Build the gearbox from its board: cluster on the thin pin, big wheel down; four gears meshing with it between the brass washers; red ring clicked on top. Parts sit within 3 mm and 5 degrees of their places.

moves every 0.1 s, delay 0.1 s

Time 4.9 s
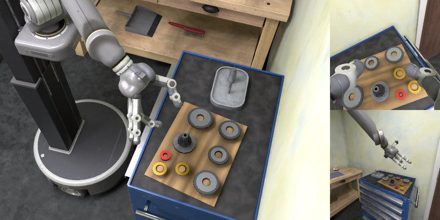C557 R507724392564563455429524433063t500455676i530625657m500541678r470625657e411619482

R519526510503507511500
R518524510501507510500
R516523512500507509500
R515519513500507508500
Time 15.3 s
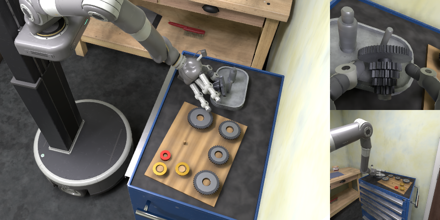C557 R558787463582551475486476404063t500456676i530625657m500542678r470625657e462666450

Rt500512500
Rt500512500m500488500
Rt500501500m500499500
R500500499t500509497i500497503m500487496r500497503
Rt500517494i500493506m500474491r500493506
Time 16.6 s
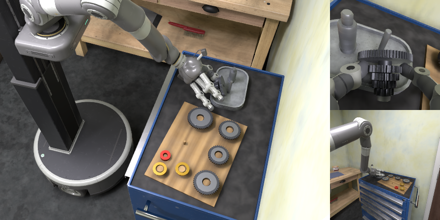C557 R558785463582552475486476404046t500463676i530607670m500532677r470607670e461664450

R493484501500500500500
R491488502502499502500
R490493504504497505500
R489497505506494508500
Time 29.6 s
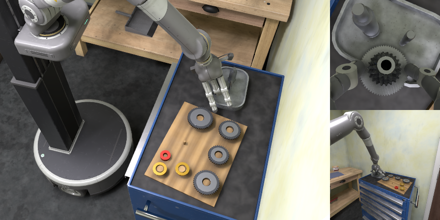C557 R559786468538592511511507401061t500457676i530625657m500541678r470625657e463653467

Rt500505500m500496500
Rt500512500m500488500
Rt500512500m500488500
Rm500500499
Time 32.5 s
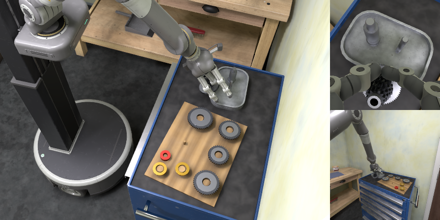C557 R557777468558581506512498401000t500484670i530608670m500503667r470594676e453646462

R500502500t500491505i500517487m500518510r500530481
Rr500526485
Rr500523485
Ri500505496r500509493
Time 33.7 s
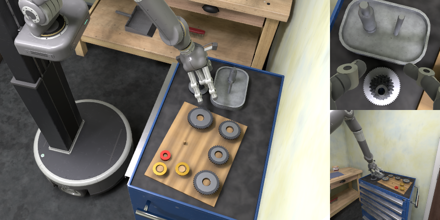C557 R549776470551586496491501400059t500458676i530624657m500540678r470625657e454639480

R487505502500514506500
R488508503500513506500
R490512503500513506500
R493514502500513506500
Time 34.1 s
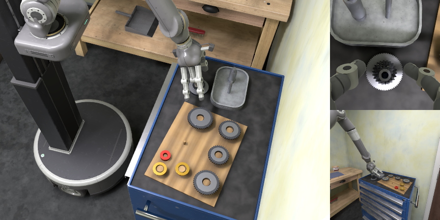C557 R543778471542590487470500404059t500458676i530624657m500540678r470625657e456638498

R497514501500510504500
R499512501500507503500
R499508499499504502500
R500503500
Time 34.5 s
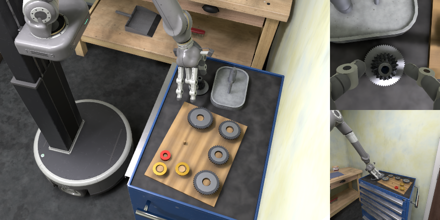C557 R540784472533593482456499410059t500458676i530624657m500540678r470625657e461643509

R500501500500500500500
hold
hold
R500508501
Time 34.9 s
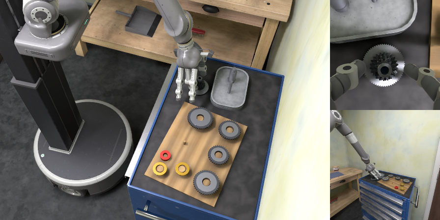C557 R540785471533593481455498411059t500458676i530624657m500540678r470625657e462644511

R500516502
R500517501
R500513500
R499506500
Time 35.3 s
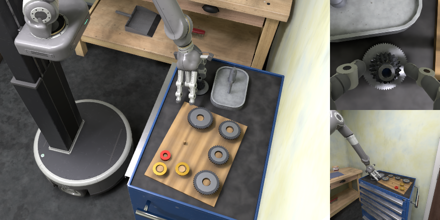C557 R541791472533593481455498411059t500458676i530624657m500540678r470625657e465647510

hold
hold
Rt500508500m500492500
R499500499t500512500m500488500
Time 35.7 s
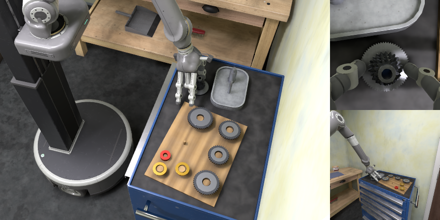C557 R540792472533593481455498411059t500458676i530624657m500540678r470625657e466647509

Rt500512500m500488500
Rt500502499m500498499
R500501500t500505498i500497503m500493497r500498502
Rt500508497i500493506m500487496r500493506
Rt500510497i500493506m500485496r500491508
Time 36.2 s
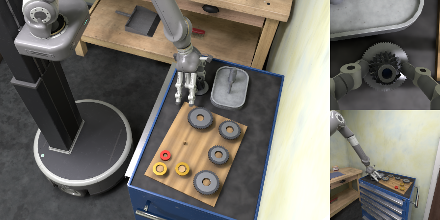C557 R540792472533593481455498411048t500463676i530624658m500534678r470624657e466647509

Ri500492506r500491507
Rt500510498i500492506r500492506
Ri500492506r500493505
R500498500i500492505r500497502
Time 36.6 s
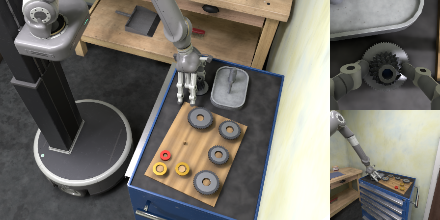C557 R540792472533593482455498411047t500463676i530615665m500534678r470611668e466647509

R500497500i500492505
R500495500i500493504
R500494500i500493504
hold
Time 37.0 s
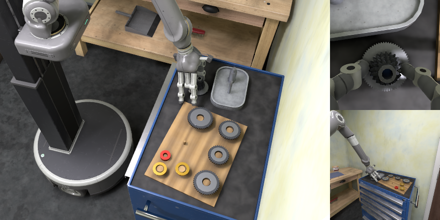C557 R540792472533593482455498411046t500464676i530605671m500534678r470606672e466647509

Rt500510498i500495502m500486497r500502498
hold
Ri500496501
Rt500512497m500481495r500505496
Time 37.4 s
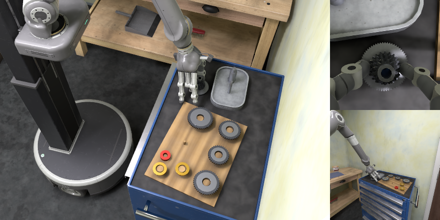C557 R540791472533593482455498411044t500465676i530598675m500533678r470603673e465647509

R500499500t500519494i500500501m500470489r500507495
R500500500t500523493i500501500m500465487
R499500500t500524492i500499501m500465486r500506496
hold
Rt500524492i500498501
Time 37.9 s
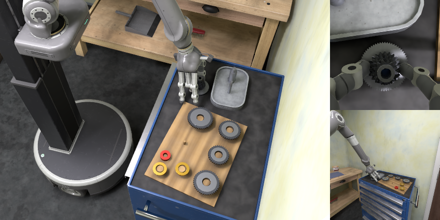C557 R540792472533593481455498411043t500465676i530597676m500532678r470603674e466647509

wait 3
R500500500
R500501500
R499503500
R499504499
R499505500
R499506500
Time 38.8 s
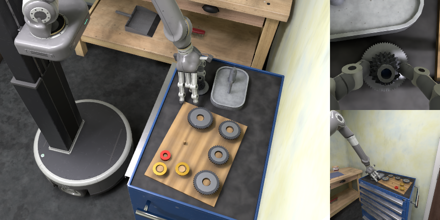C557 R540792472533592481455498411043t500466675i530595676m500532678r470603673e466647509

hold
hold
R499503501
R499500501
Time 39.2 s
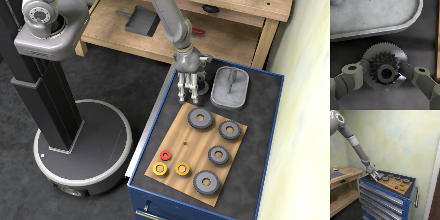C557 R540792471533592481455499411042t500466675i530595676m500532678r470603673e466647508

R499498501
R500496500
R500493500
R500490500
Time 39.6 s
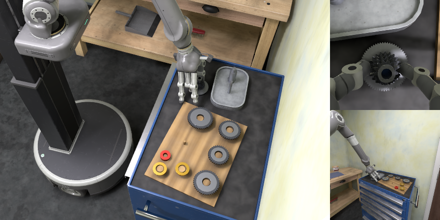C557 R540791472532593481455498411043t500466675i530595676m500532678r470603673e466647509

R500487500
R500487500
R499487500
R499489500
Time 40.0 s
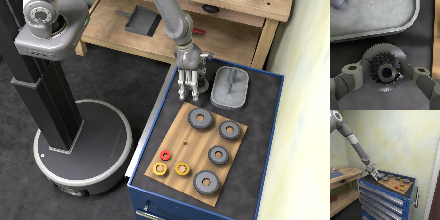C557 R540787472533593482455498411043t500466675i530595676m500532678r470603673e464645510

R500492500
hold
hold
hold
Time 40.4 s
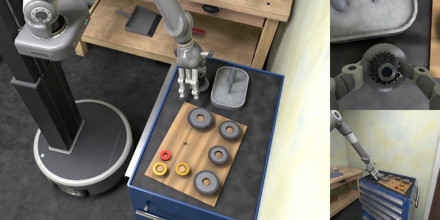C557 R540785472533593481455498411043t500466675i530595676m500532678r470603673e462644511

R499494500
R499490500500498500500
R499488500500494500500
R498487499500490500500
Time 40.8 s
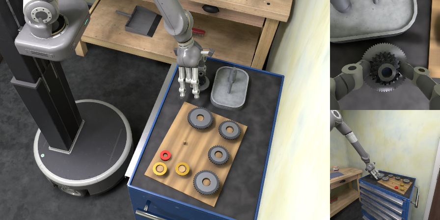C557 R540783472533593482457498410043t500466675i530595676m500532678r470603673e461643511

R499487499500487500500
R499488499500485500500
R499490500501487500500
R499491500501491500500
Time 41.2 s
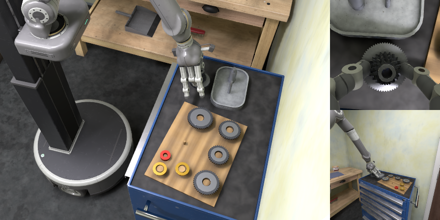C557 R540779471536593489476498403043t500466675i530595676m500532678r470603673e457638501

R499494500500495500500
hold
R499498501
hold
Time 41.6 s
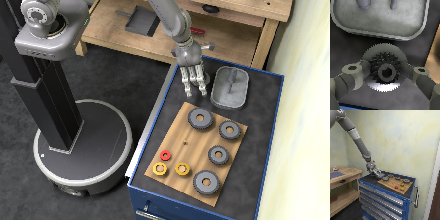C557 R540778471536593491482498402043t500466675i530595676m500532678r470603673e455637497

hold
hold
R501490500500499499500
R504482499500497499500
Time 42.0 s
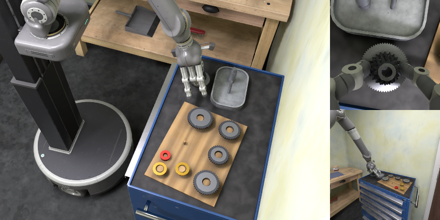C557 R540777471536593492482498402043t500466675i530595676m500532678r470603673e455637497

R508476496500495500500
R513476495500494500500
R518478494500492499500
R521482494500490499500
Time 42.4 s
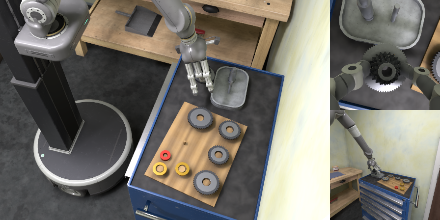C557 R545768470537593495490498400043t500466675i530595676m500532678r470603673e452635495

R523486492500490499500
R524490492500490499500
R526494492500490498500e510512479
R526497492500490498500e512514478
